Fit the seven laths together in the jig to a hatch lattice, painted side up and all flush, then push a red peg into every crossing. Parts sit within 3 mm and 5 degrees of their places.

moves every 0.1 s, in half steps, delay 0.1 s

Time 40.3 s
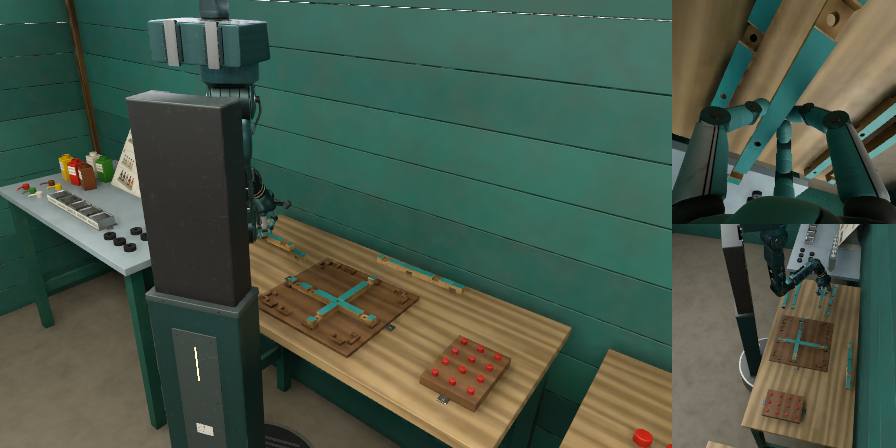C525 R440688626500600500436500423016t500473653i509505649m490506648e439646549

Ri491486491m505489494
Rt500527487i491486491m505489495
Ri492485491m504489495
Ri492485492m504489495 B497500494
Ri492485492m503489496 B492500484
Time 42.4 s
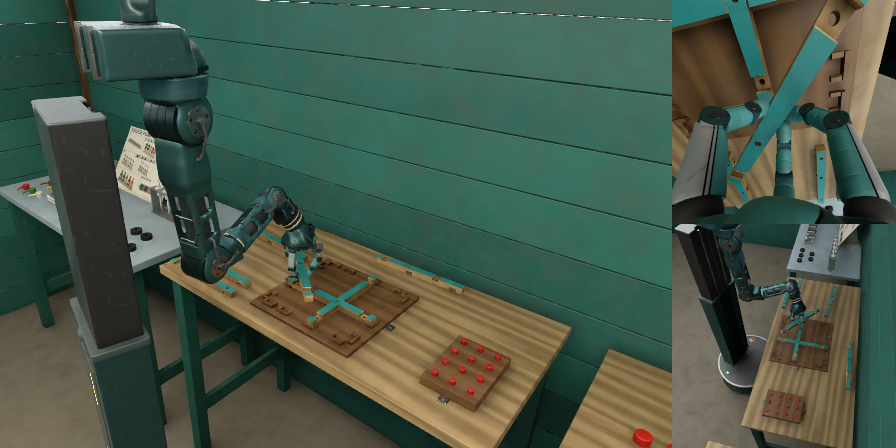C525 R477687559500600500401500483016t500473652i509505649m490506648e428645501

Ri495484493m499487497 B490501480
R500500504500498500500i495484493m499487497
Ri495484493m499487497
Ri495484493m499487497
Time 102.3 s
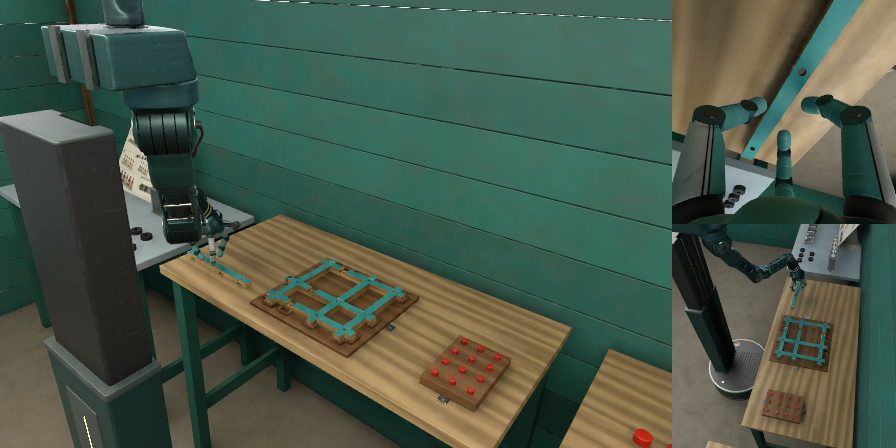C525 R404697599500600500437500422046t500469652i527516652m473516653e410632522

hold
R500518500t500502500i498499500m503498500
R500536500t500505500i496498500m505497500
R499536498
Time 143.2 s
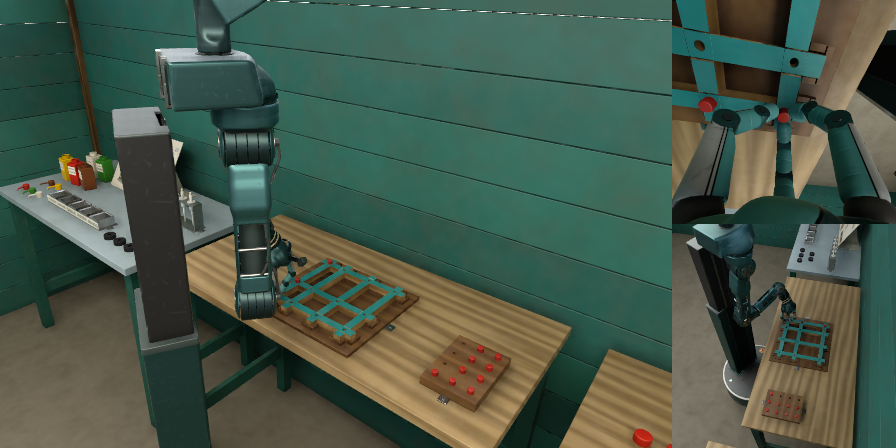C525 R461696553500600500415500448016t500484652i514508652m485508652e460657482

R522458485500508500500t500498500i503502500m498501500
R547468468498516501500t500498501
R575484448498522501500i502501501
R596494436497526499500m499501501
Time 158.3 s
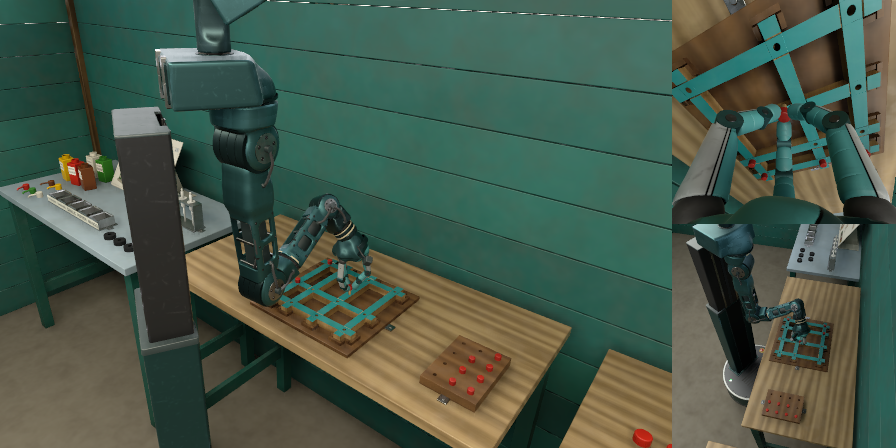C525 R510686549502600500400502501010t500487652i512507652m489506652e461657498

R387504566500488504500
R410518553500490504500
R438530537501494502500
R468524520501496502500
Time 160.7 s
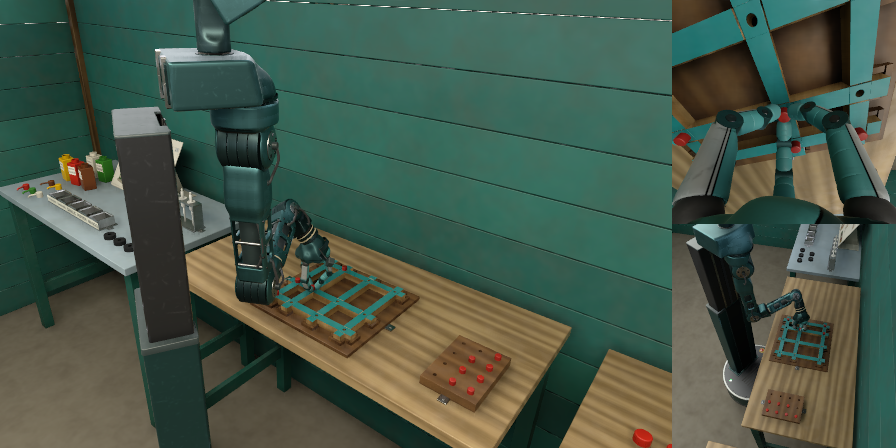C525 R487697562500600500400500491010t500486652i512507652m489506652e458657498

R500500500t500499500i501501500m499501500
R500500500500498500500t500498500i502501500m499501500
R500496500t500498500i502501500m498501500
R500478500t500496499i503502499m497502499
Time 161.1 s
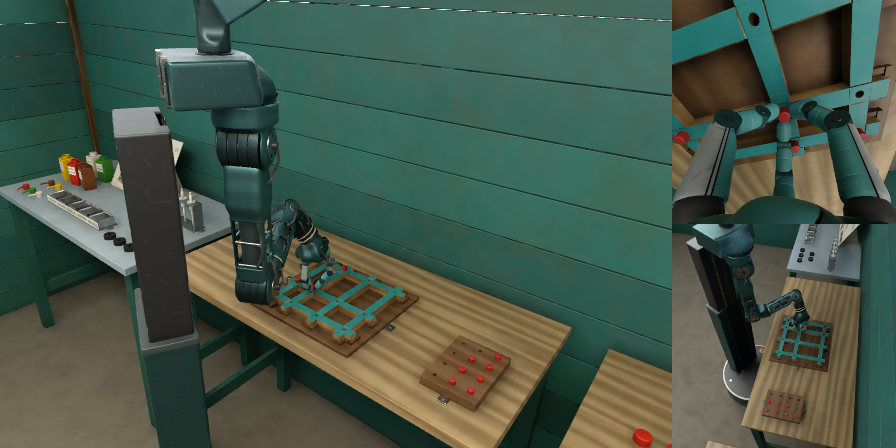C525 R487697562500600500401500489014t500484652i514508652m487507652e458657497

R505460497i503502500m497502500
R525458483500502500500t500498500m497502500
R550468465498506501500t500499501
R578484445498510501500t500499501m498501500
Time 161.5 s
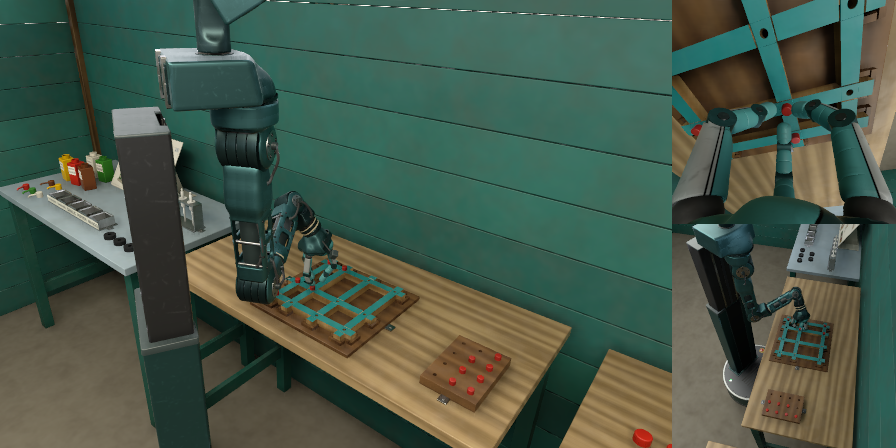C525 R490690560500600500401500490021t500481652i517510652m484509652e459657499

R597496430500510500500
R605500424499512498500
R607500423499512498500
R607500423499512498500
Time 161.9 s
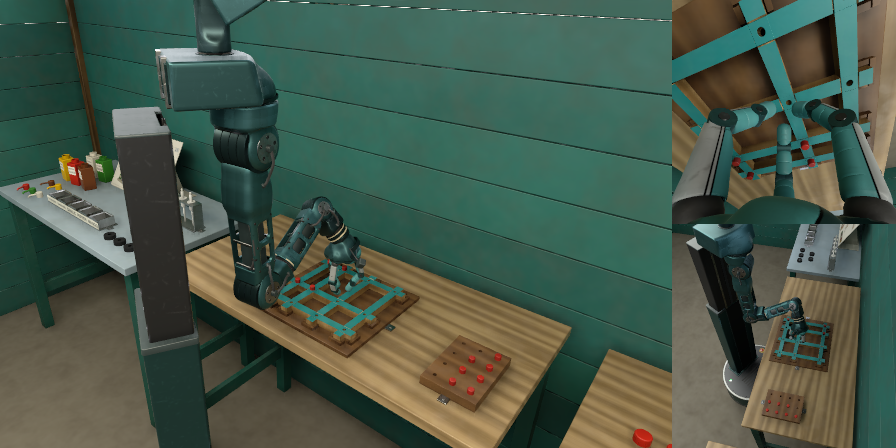C525 R513689543499600500400499499023t500480652i517510652m483510652e459657495

R605500424499512498500
R606500426499512498500
R610500424499512498500
R610500424499512498500
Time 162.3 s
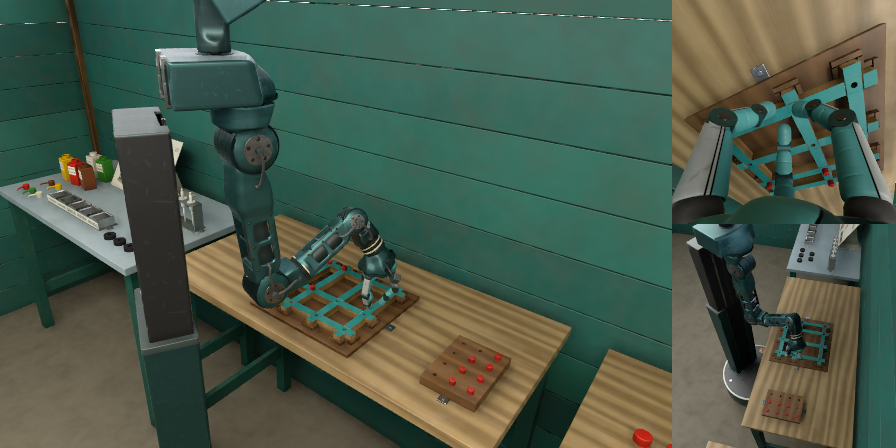C525 R536689527499600500400499508023t500480652i517510652m483510652e466657498

R608500425499512498500
R608500425499512498500
R608500425499512498500
R608500425498512496500
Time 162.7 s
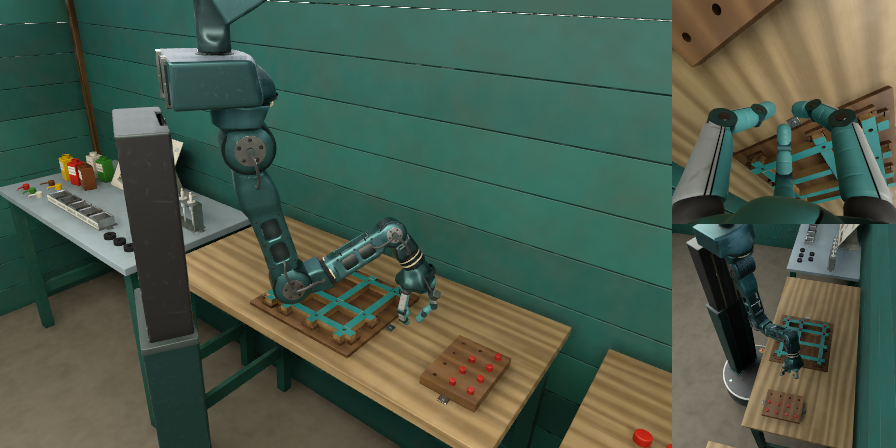C525 R556689513499600500401499516023t500480652i517510652m483510652e477655499

R610500424498512496500
R608500425499512498500
R603504428501510497500
R580522445501508497500
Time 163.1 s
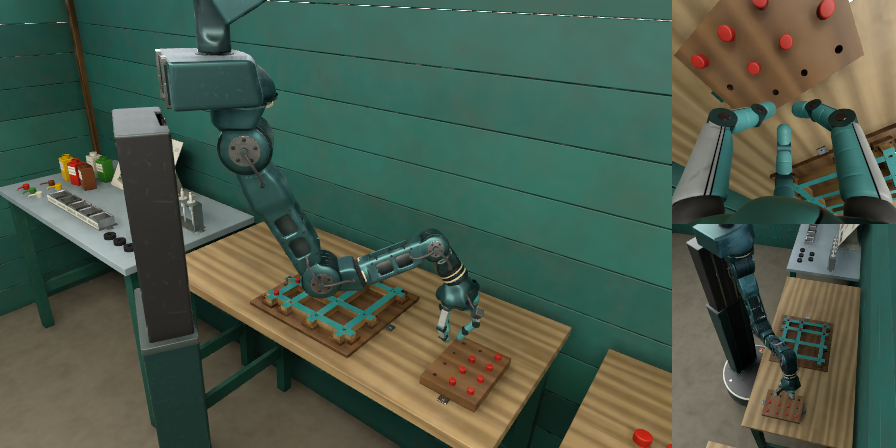C525 R578689497499600500403499524023t500480652i517510652m483510652e495649497

R552536466499506498500
R524528486
hold
hold
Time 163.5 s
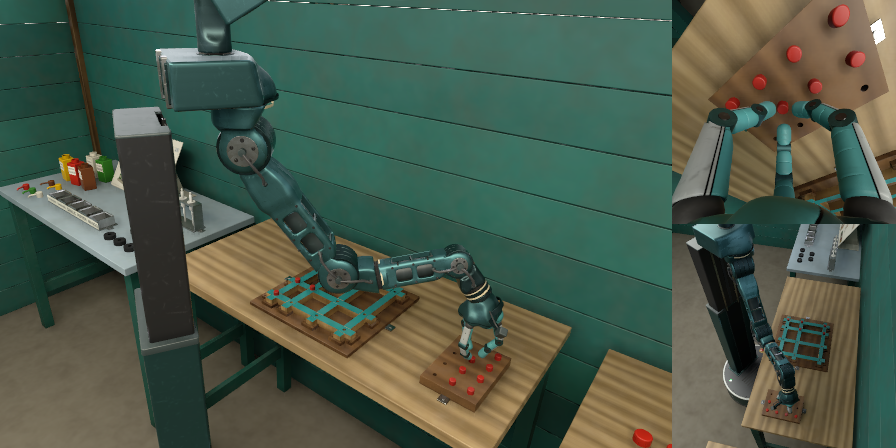C525 R588694490499600500404499527023t500480652i517510652m483510652e505643494

hold
R501514502t500503500i498499500m502499500
R503528501t500505500i496498500m503498500
R501528502t500505500
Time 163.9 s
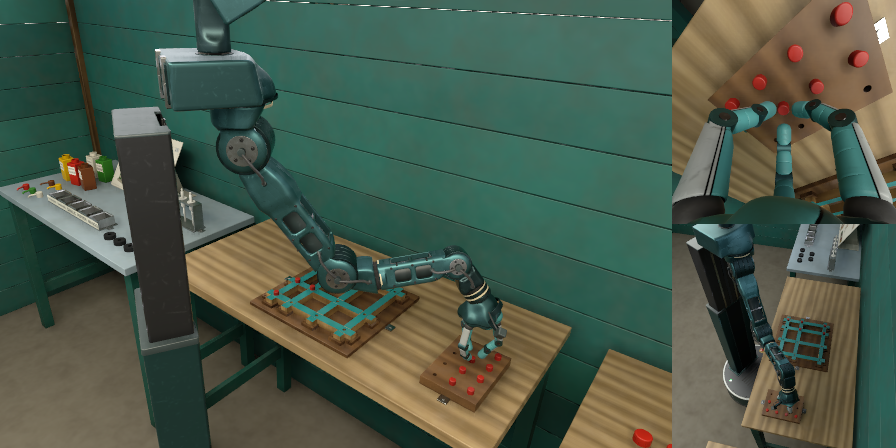C525 R588696490500600500404500527021t500481652i516509652m483510652e505643494

R501516502t500505500i496498500m504498500
Rt500505500i496498500m504498500
R500502500t500505500i496498500
Rt500501500i499499500m501500500
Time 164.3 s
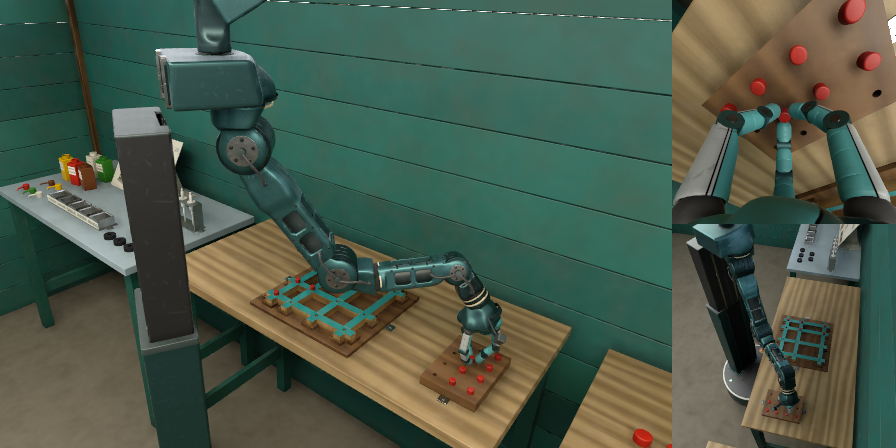C525 R588699490500600500404500527013t500486653i513508653m487508653e505643494

R498504501t500505497i493496496m506496497
Rt500510494i487493492m512493493
Rt500514492i483490489m516491490
hold
hold
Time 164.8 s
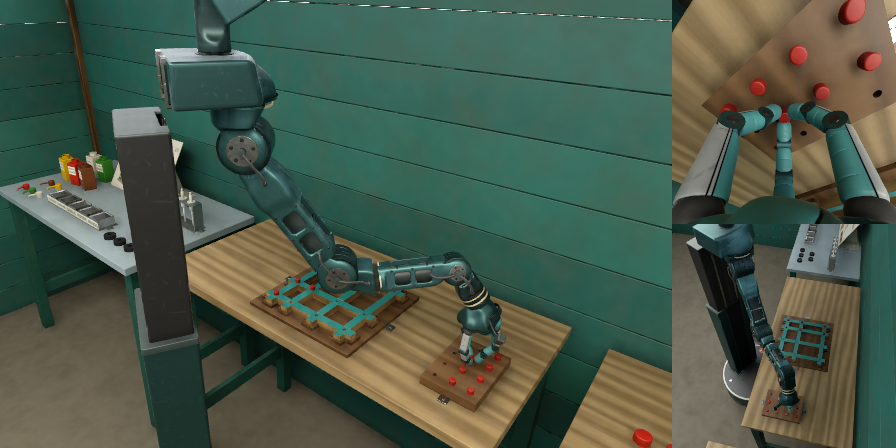C525 R588699490500600500404500527010t500488652i512507652m488507652e505643494

R498474501
R496448502500500500500
R484436508499498498500
R462446518500494500500
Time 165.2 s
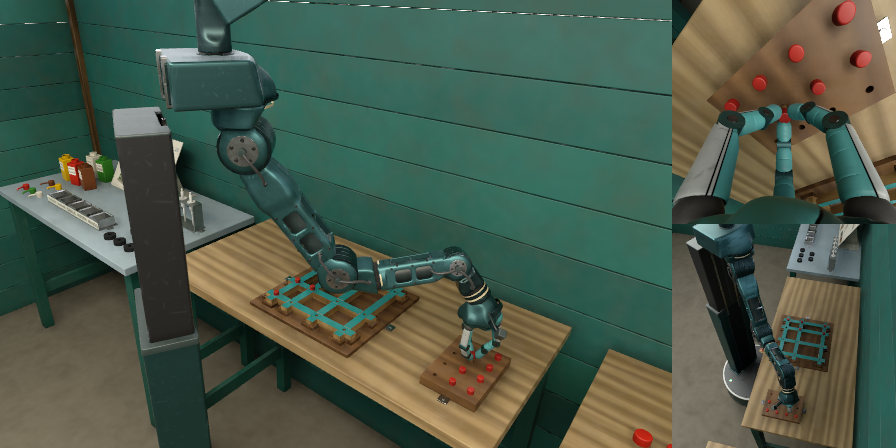C525 R588694491500600500404500527010t500488652i512507652m488507652e505643494

R427468533500490500500
R400488546500486500500
R386500553501484502500
R385500556501484502500
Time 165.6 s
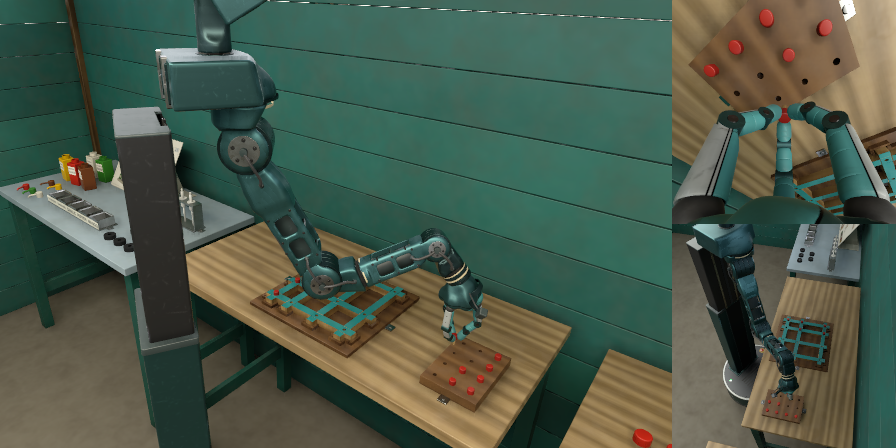C525 R574687497501600500402501521010t500488652i512507652m488507652e493650496

R385500556499484503500
R384502554499484503500
R386502553501484502500
R384502554501484502500
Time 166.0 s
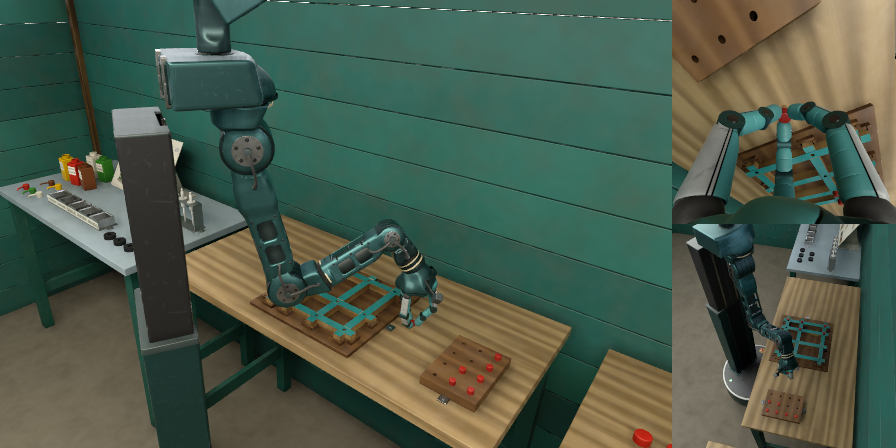C525 R546687510501600499400501508010t500488652i512507652m488507652e468657496

R384502554501484502500
R385502556501484502500
R385502556501484502500
R384502554501484502500
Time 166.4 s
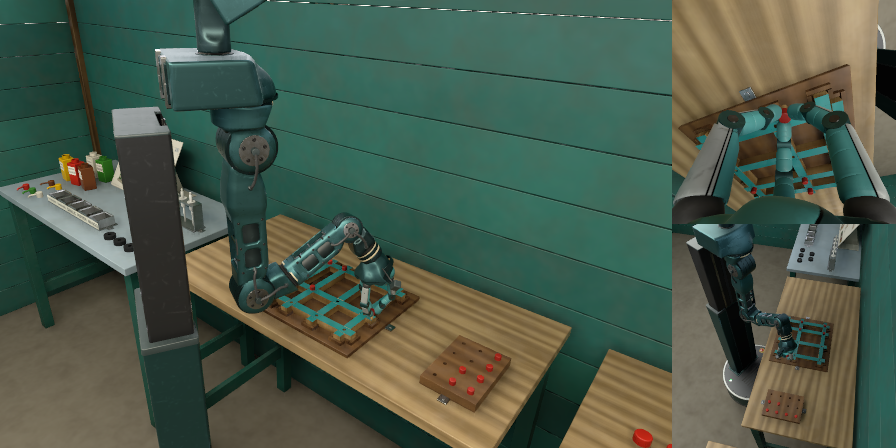C525 R525687520501600500400501498010t500488652i512507652m488507652e454657491

R388500554501484502500
R392500552501484502500
R397502550501484502500
R401502548501486502500
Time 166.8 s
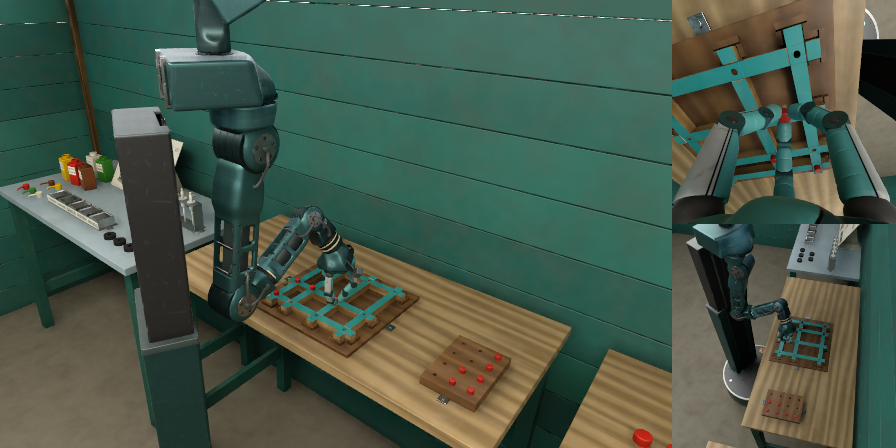C525 R501686531501600500401501486010t500488652i512507652m488507652e448656480

R401502548502486504500
R403504547502486504500
R421518538501490502500
R445530529501492502500
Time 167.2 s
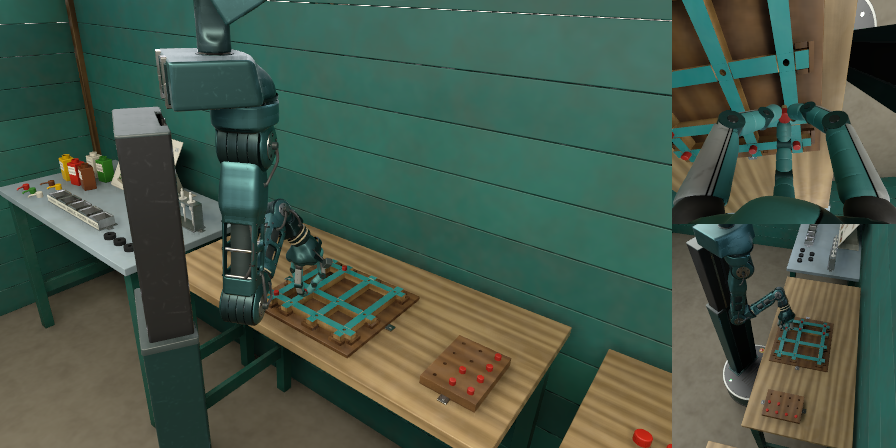C525 R481687541501600500403501476010t500488652i512507652m488507652e455656476

R472526516
hold
hold
hold
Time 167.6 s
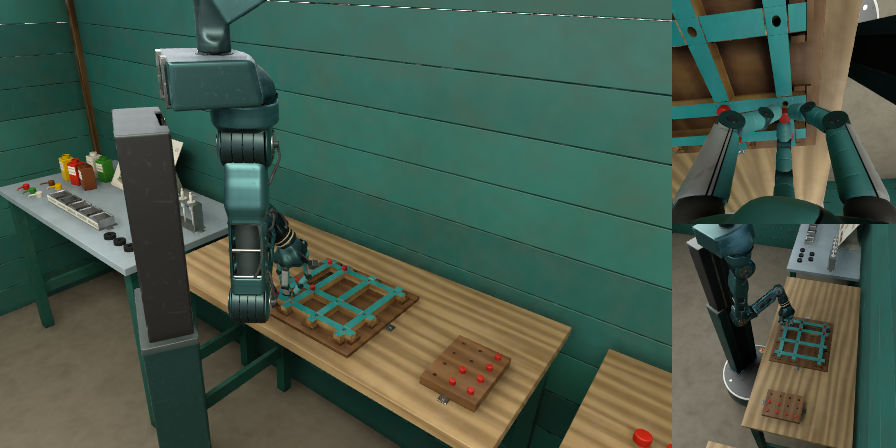C525 R473691544501600500404501472010t500488652i512507652m488507652e458656477

R500502500
R497506499
R497510499498500501500
R500512500
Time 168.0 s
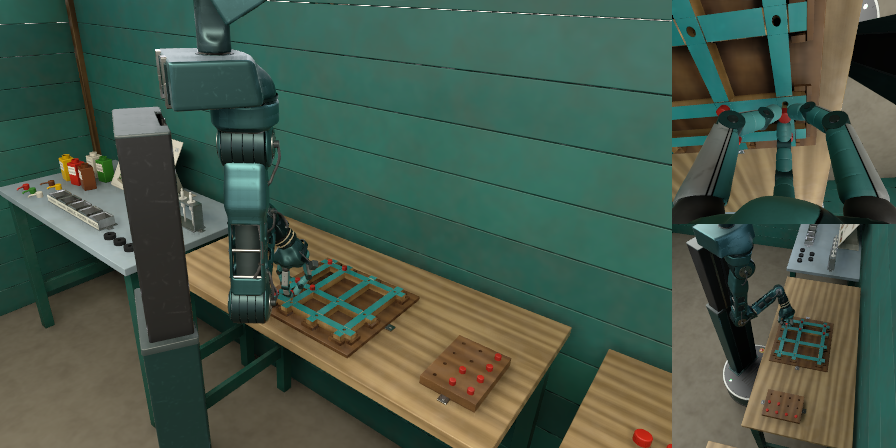C525 R473692544500600500404500472010t500488652i512507652m488507652e458656477

R500512500
R500512500
R500512500
R500512500
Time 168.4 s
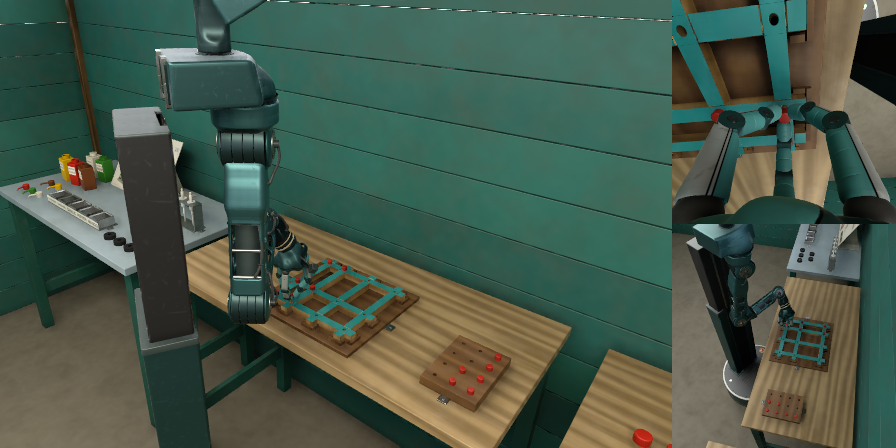C525 R473694544500600500404500472010t500488652i512507652m488507652e458656477

R500510500
R500510500
R500512500
hold
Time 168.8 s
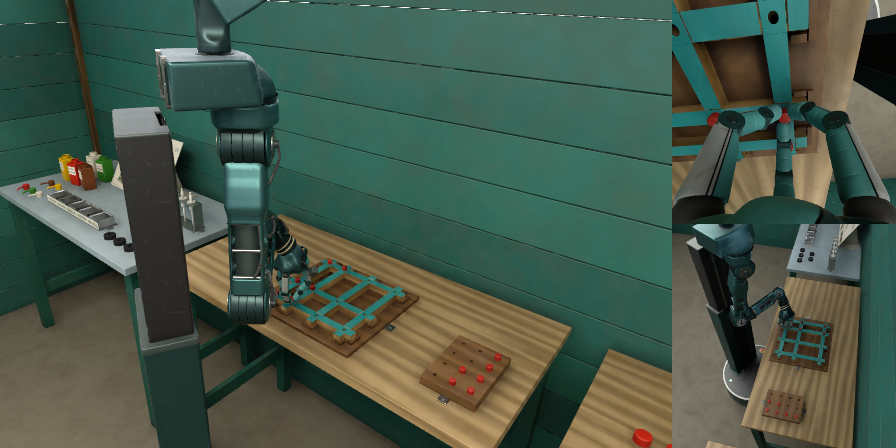C525 R473697544500600500404500472010t500488652i512507652m488507652e458656476

hold
R500502500500498500500t500511495i486492492m514492492
R500500500500496500500t500505498i493496497m506496497
R500498500500496500500t500499500i500500501m499500500
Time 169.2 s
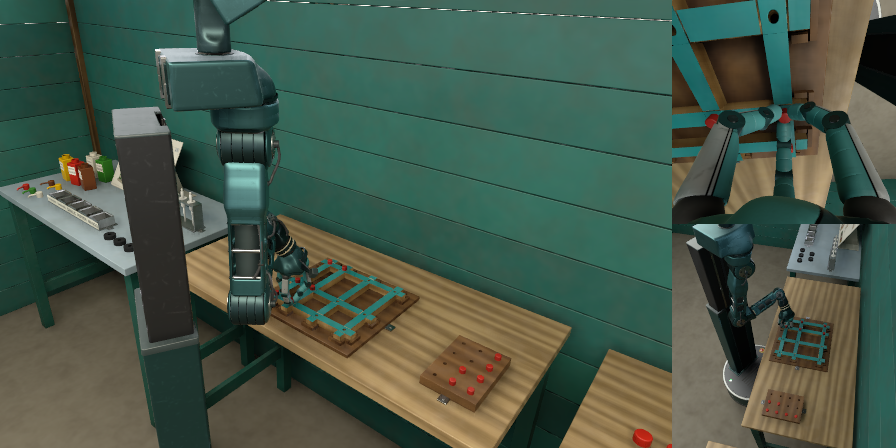C525 R473697544500600500404500471010t500488652i512507652m488507652e458656475

Ri501500500
R500500500500498500500t500499499i501501499m499501499
R500496500t500498499i502501499m499501499
R500478500t500496500i503502500m497502500
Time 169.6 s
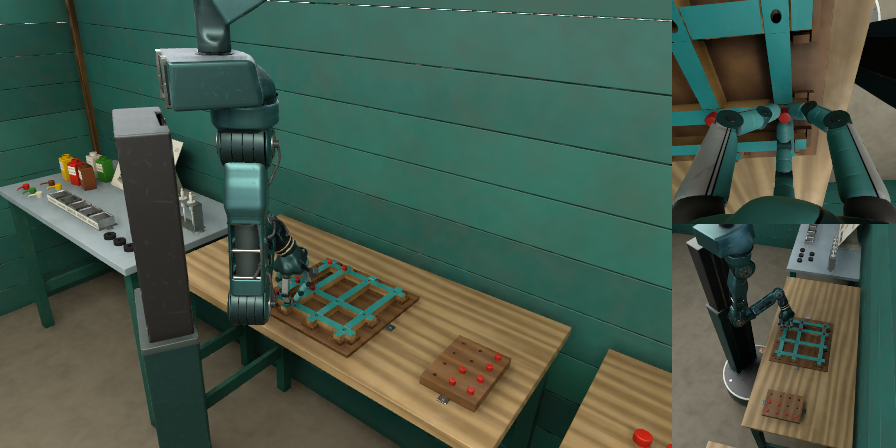C525 R473697544500600500405500470014t500486652i514508652m486508652e458656475

R504460498t500494500i504502500m496502500
R523458487500506500500m497502501
R546468471500512500500t500498500
R569484453498518501500
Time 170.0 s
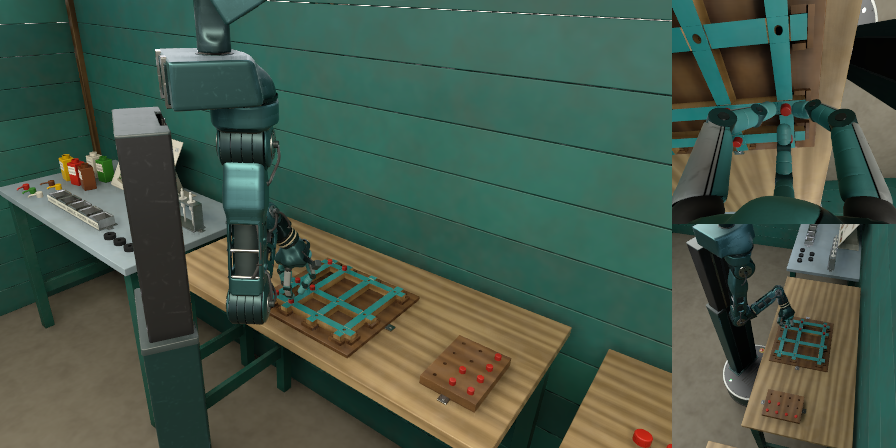C525 R478689541500600500404500474023t500480652i517510652m483510652e456656475

R583494442498520501500
R588500439497520499500
R585500441499520498500
R583500442499520498500
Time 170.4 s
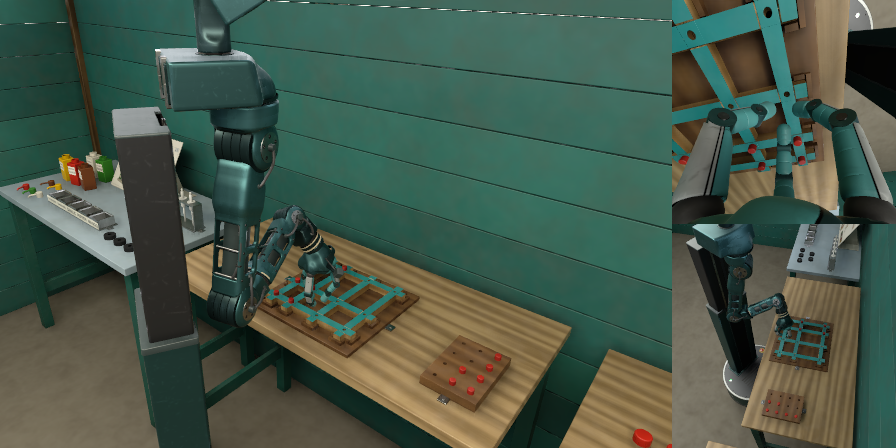C525 R493688531499600499401499486024t500480652i517510652m482510652e449655474

R584500439499520498500
R588500435499520498500
R594500432499520498500
R598502428499522498500
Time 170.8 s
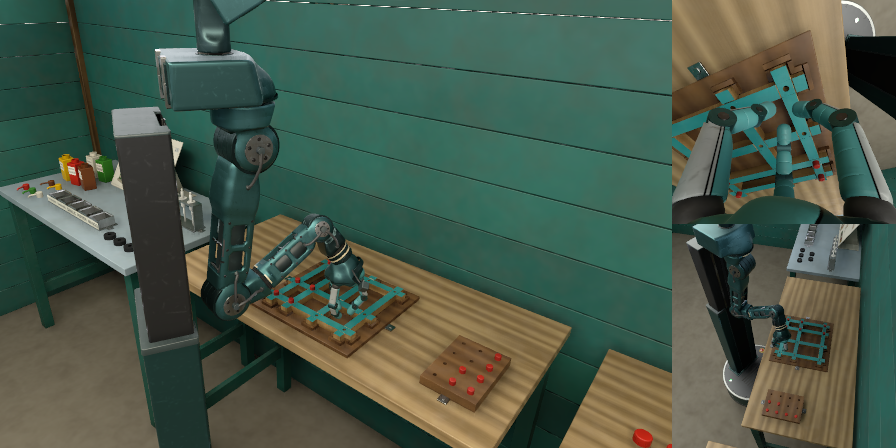C525 R511688517498600500400498501024t500480652i517510652m482510652e444656482

R601502424499522498500
R601500424499522498500
R601500424499522498500
R601500424499522498500
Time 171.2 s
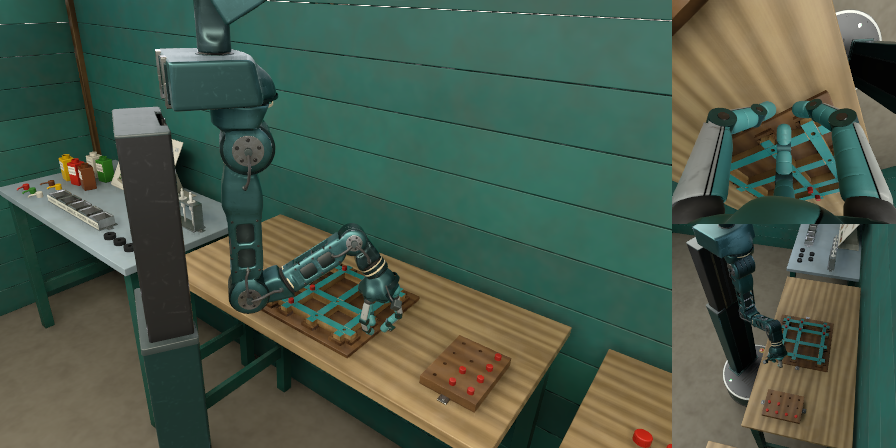C525 R532689502499600500402498517024t500480652i517510652m482510652e454657492

R601500424499522498500
R599500425499524498500
R600500427499524498500
R600502427499522498500
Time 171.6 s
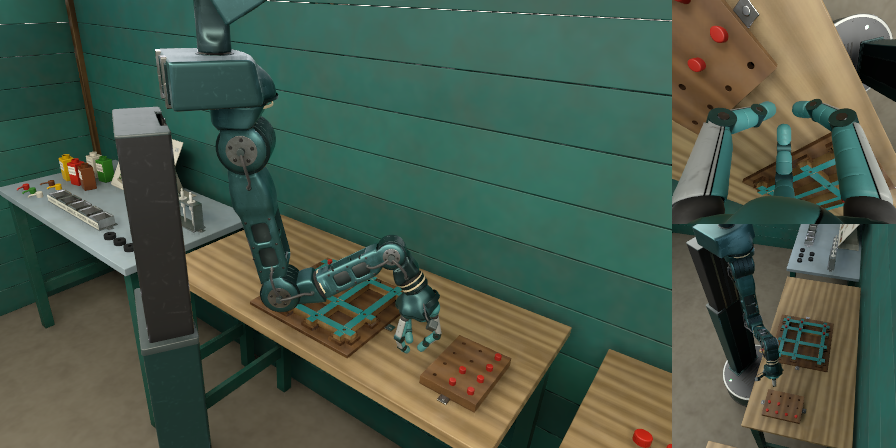C525 R553689485499600501406499534024t500480652i517510652m482510652e473656493

R597506429496522497500
R576522445496518497500
R548536466499510498500
R523528487499504498500
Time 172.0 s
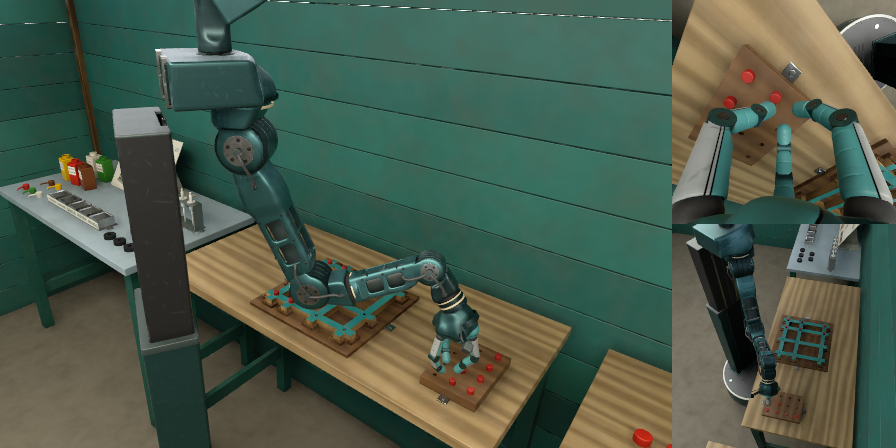C525 R570692472499600500411499546024t500480652i517510652m482510652e491651489

R508510498
hold
hold
R500514500t500502500i498499500m502499500
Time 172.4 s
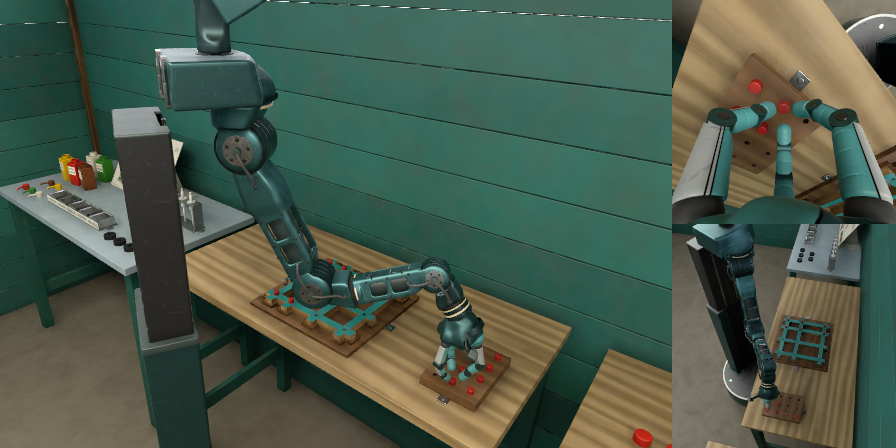C525 R572694471500600500412500547024t500480652i517510652m482510652e493650488

R500528500t500504500i496498500m504498500
R500528500
R501518502t500504500i496498500m504498500
Rt500504500i496498500m504498500
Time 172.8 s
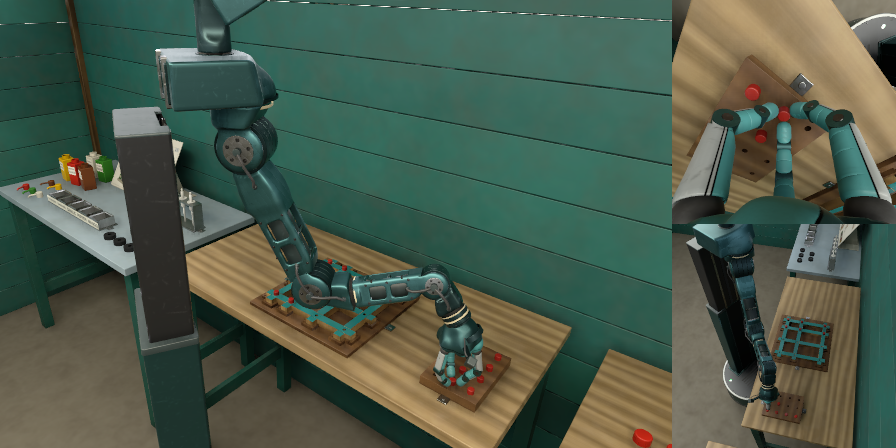C525 R572699471500600500412500547016t500484652i514508652m485508652e492650488

R498502501t500504500i496498500m504498500
Rt500499500i499500500m501500500
Rt500504497i493496496m507496496
Rt500509495i488493492m513493492
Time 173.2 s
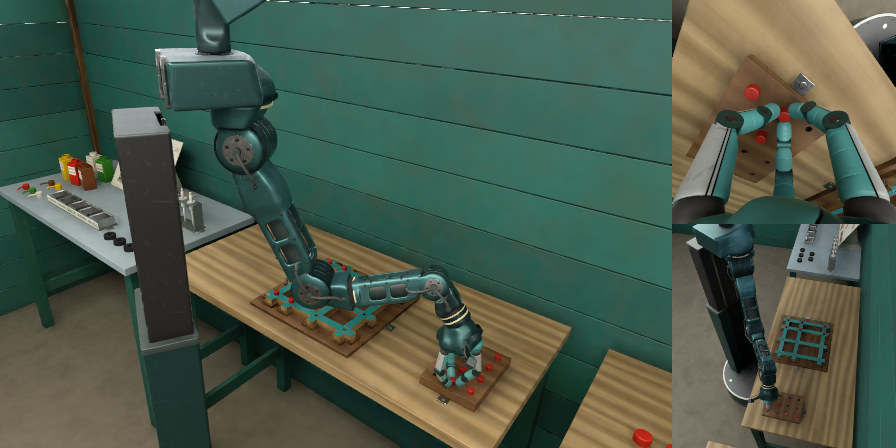C525 R572699471500600500412500547013t500485653i513507653m487508653e492650488

Rt500513494i484491490m516491490
hold
Ri486492491
hold
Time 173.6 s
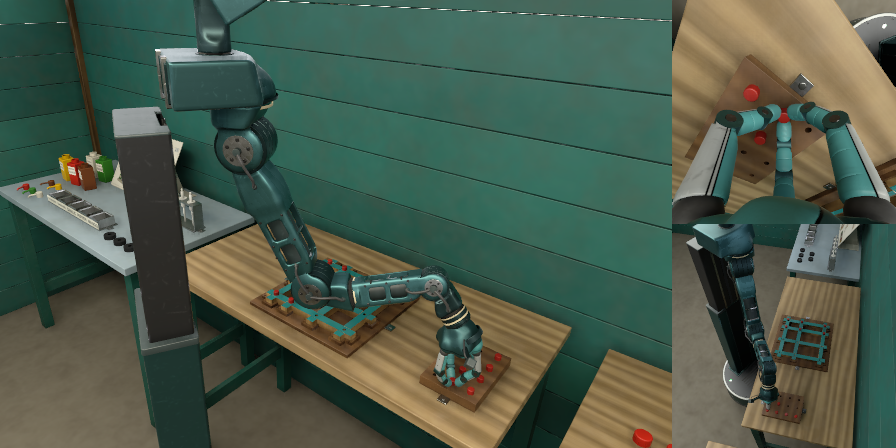C525 R572699471500600500412500547010t500487652i511507652m488507652e492650488

hold
R500474500
R499446503
R494436519
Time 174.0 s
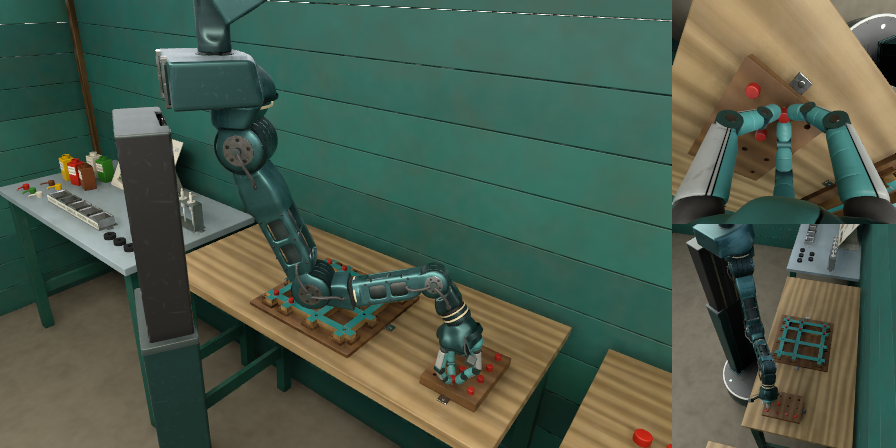C525 R572696471500600500412500547010t500487652i511507651m488507652e492650488

R484446541
R471470572
R460490600
R453498614
